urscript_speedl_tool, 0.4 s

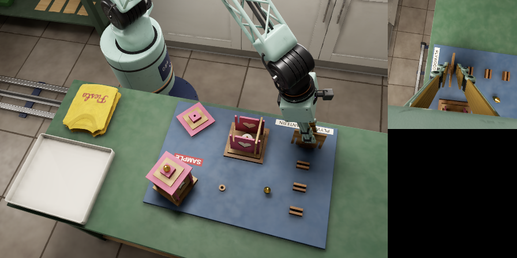R 251 991 495, 29 95 -8, -28 0 -96, 26. Camera 1103, -11 87 47, 99 13 0

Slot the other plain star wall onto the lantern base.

speedl(in_tool([-0.003, 0.000, 0.010, -0.01, 0.00, 0.00]), a=5)
rq_move(255)
